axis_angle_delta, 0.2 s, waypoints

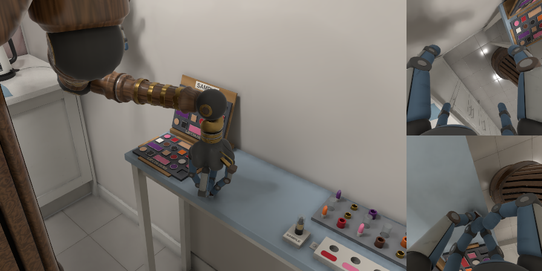R 389 -335 26, 0 -1 -100, -20 98 -1, 7, tips 0 -9 179, 34 0 132, 0 18 178, 17 0 149. L 642 258 329, 0 0 -100, 0 -100 0, 195, tips 0 110 179, 110 0 179, 0 -110 179, -110 0 179. Base. Camera -353 -693 709, 76 39 -52, 46 -89 0

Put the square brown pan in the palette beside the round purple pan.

right position: 0.0 0.0 0.3; rotation: 0.95 0.31 0.10 0.2; gripper: 0.0; thumb: 0.0 0.6 -0.3; index: 0.0 0.0 0.0; middle: 0.1 -0.7 -0.3; ring: 0.0 0.0 0.0
left position: 0.0 0.0 0.0; rotation: 0.86 -0.28 0.43 0.1
base: 0.0 0.0 0.0
